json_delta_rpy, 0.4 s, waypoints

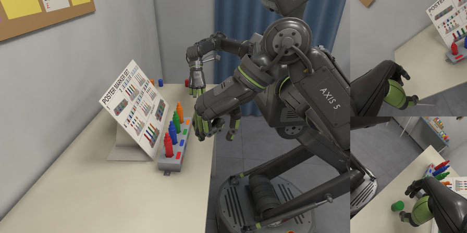R 320 -143 80, 0 0 -100, 1 100 0, 41, tips 15 19 124, 23 75 125, 6 75 125, -10 40 67, -21 39 60. L 339 430 301, 0 0 -100, -100 9 0, 27, tips 15 -17 125, 15 -75 125, 6 -44 74, -10 -41 66, -21 -39 59. Base. Camera 399 817 599, 5 -85 -53, -100 0 -8

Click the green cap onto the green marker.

{"right": {"position": {"x": -0.6, "y": -0.2, "z": -45.5}, "grip": 0.28, "thumb": {"thumb_x": 0.1, "thumb_y": 7.8, "thumb_z": 0.0}, "index": {"index_x": 0.0, "index_y": -10.1, "index_z": 0.0}, "middle": {"middle_x": 0.0, "middle_y": -8.1, "middle_z": 0.0}, "ring": {"ring_x": -0.3, "ring_y": -0.1, "ring_z": -0.5}, "little": {"little_x": 0.0, "little_y": 0.1, "little_z": -0.2}}, "left": {"position": {"x": 0.1, "y": 0.1, "z": -0.3}, "thumb": {"thumb_x": 0.1, "thumb_y": -0.1, "thumb_z": 0.0}, "index": {"index_x": 0.0, "index_y": -0.6, "index_z": -0.1}, "middle": {"middle_x": 0.0, "middle_y": -0.1, "middle_z": 0.2}, "ring": {"ring_x": -0.2, "ring_y": 0.0, "ring_z": -0.3}, "little": {"little_x": 0.3, "little_y": 0.0, "little_z": 0.0}}, "base": {"forward": 0.1, "left": 0.0, "turn_left": 0.0}}
